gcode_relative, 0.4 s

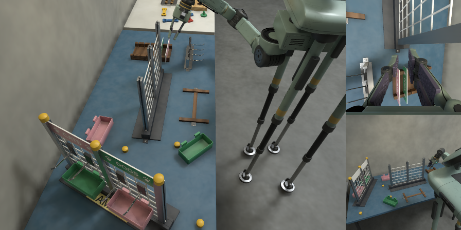R 708 -139 255, 37 25 -89, 93 -1 38, 20. Base. Camera 569 1022 931, 8 -66 -75, -99 -12 0

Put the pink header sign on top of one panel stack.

M100 (base) 32.8 -54.4 0.0
